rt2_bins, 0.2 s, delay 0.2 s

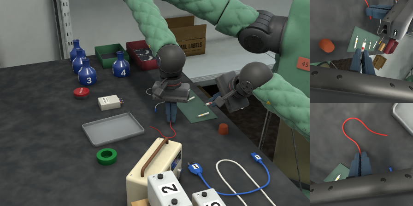R 527 -387 24, 0 2 -100, 27 -96 -2, 4. L 485 -258 100, -35 -64 -69, -33 -60 73, 6. Camera 1475 85 693, -75 -42 -50, -48 87 -1

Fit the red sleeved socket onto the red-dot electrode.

0 138 146 145 172 127 88 255 128 128 128 128 128 128 255
